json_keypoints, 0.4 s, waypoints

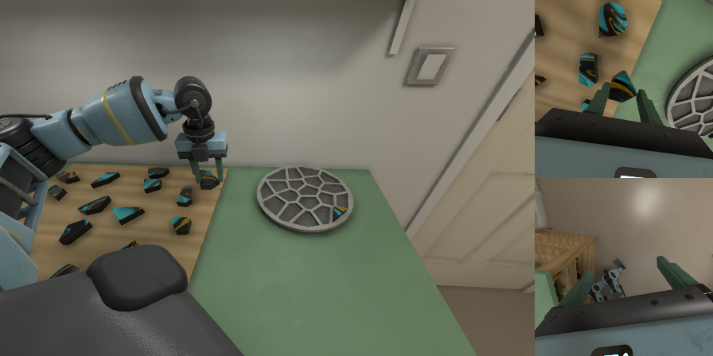R 307 -459 142, 0 0 -100, -50 -87 0, 110. L 440 455 84, 0 0 -100, 70 -71 0, 47. Base. Head 40 38. Camera 205 56 421, 60 51 -61, 64 -77 0
{"right": {"points": [307.0, -459.2, 262.1, 338.8, -402.3, 142.1, 274.3, -515.2, 142.0]}, "left": {"points": [440.5, 455.4, 203.5, 463.4, 431.6, 83.4, 416.3, 479.3, 83.7]}, "base": [0.0, 0.0, 0.000], "head": [0.700, 0.662]}

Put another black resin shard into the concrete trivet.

{"right": {"points": [307.0, -459.4, 262.0, 338.8, -402.5, 142.1, 274.3, -515.3, 141.9]}, "left": {"points": [553.7, 365.8, 204.1, 581.9, 356.3, 84.2, 526.2, 375.4, 84.0]}}
